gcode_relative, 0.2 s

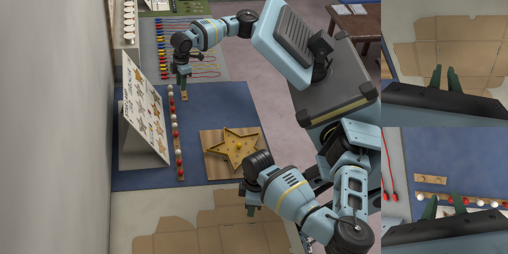R 587 -346 87, 0 1 -100, -44 90 1, 35. L 361 338 112, -1 0 -100, 13 99 0, 16. Base. Camera 569 1186 1222, -1 -74 -67, -100 0 1

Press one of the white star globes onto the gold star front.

T1 G91 G1 X26.8 Y-38.6 Z-3.4
